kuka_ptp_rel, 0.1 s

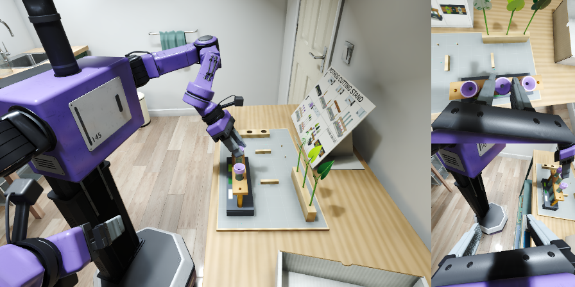R joints 119 93 72 109 96 129 -146, 345 -328 1107, -31 69 -66, 83 54 17, 94. L joints 101 44 78 125 30 94 60, 499 110 1001, 57 2 -82, 3 -100 0, 33. Torso joints 765. Base. Camera 642 -479 1449, -29 77 -57, 95 31 -6

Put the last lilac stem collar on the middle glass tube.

R: PTP_REL {A1 0.02, A2 -0.01, A3 0.01, A4 0.05, A5 0.04, A6 -0.04, A7 0.09}
L: PTP_REL {A1 -0.44, A2 0.90, A3 -0.07, A4 0.65, A5 -0.45, A6 -0.98, A7 0.16}
L: GRIP(22.7)
